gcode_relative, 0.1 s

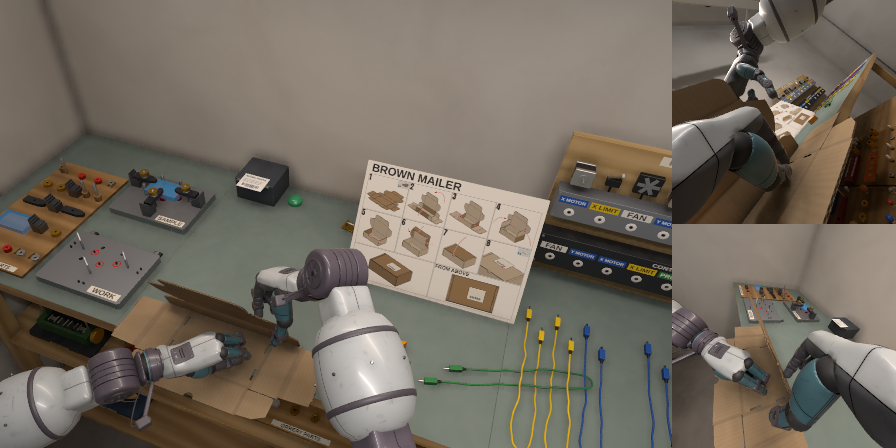R 745 -105 150, -24 14 -96, 58 81 -2, 35, tips 21 20 153, 22 95 154, 8 54 93. L 723 -41 25, 62 -34 -71, -45 59 -67, 0, tips 21 -50 151, 24 -70 155, 8 -54 93. Base. Camera 195 -451 1009, 69 26 -68, 38 -92 3

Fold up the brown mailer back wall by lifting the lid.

T1 G91 G1 X-2.2 Y0.7 Z-11.6 A0.8 B-0.2 C3.4 S34.2
T2 G91 G1 X0.0 Y0.0 Z0.0 A0.0 B0.0 C0.0 S32.3
